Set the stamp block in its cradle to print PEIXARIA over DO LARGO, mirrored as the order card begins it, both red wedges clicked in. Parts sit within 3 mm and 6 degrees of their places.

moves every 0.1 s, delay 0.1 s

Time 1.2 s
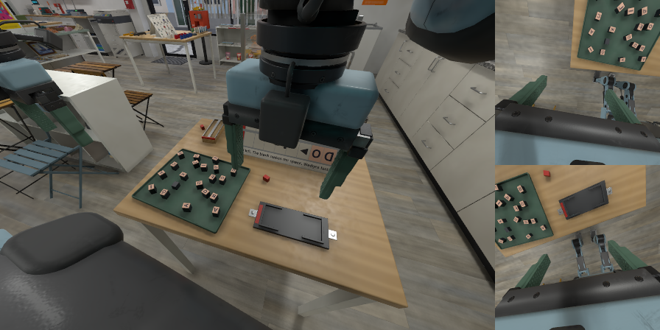C545 R507542292500600500591500459110e577502262 L407548324500600499591499459110e362499261

hold
B501499495
B504497481
B508495463
B511493448
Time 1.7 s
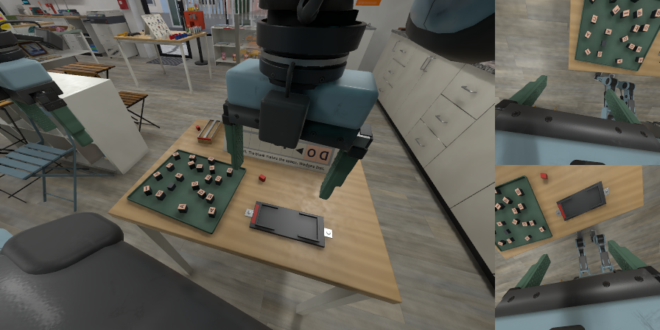C545 R507542292500600501591500459110e577502263 L407548324501600500591499459110e363499262

B513491439
B514490435
B513491439
B511492449
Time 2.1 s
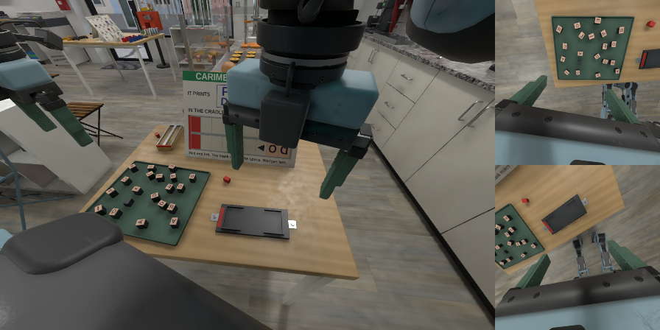C545 R507542292500600500591501459110e577502262 L407548324500600499591499459110e362499261

B507495464
B503497481
hold
hold
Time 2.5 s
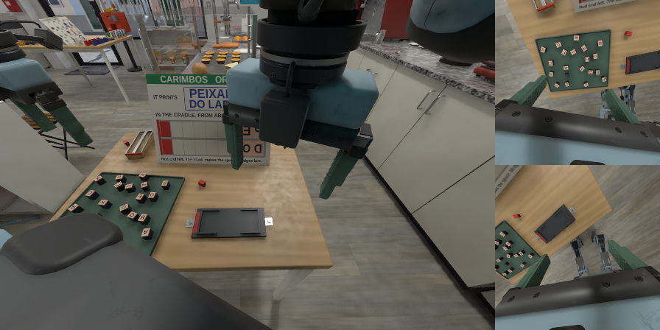C545 R507542292499600500591501459110e577502262 L407548324500600499591500459110e362499261

hold
hold
hold
hold
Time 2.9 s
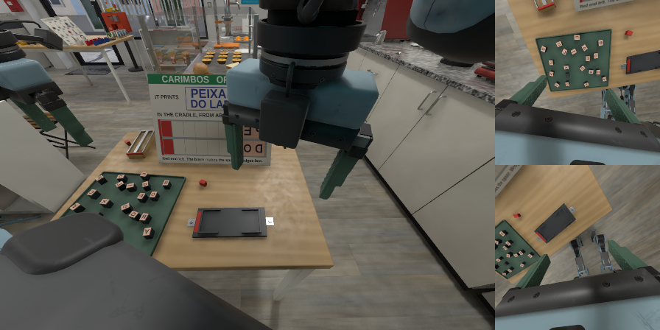C545 R507542292500600500591500459110e577502262 L407548324500600499591499459110e362499261

hold
R502500499 L499500502500499500475
R506500498 L498500506
R516500496 L496500517500496500500
R527500493 L492500528500493500500
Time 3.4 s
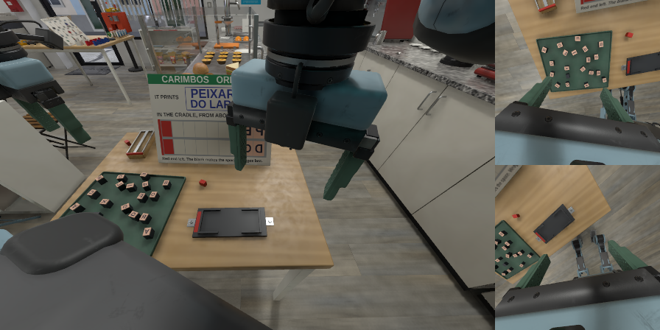C545 R510542291500600500591500459110e580502261 L406548327501600499592499462085e363499263

R541500489 L488502543500490500500
R551500485e544508476 L485506554500488500500
R557501484e547508469 L484515559501487500500
R558503484e545512467 L483524560501486501500
